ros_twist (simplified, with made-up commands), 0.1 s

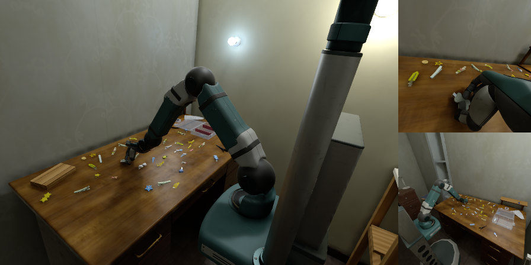R 680 -17 755, 29 37 -89, 81 -58 2, 2, tips 18 32 107, 19 55 108, 6 44 69. Base. Camera -67 573 1342, 47 -79 -41, -84 -54 8

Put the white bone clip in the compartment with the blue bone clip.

twist: {linear: {x: -0.003, y: 0.001, z: 0.089}, angular: {x: 0.00, y: 0.00, z: 0.00}}
gripper: {position: 0.000}
thumb: {thumb_x: 0.000, thumb_y: 0.000, thumb_z: 0.000}
index: {index_x: 0.000, index_y: 0.000, index_z: 0.000}
middle: {middle_x: 0.000, middle_y: 0.000, middle_z: -0.010}
cmd_vel: {linear: {x: 0.000, y: 0.000}, angular: {z: 0.00}}
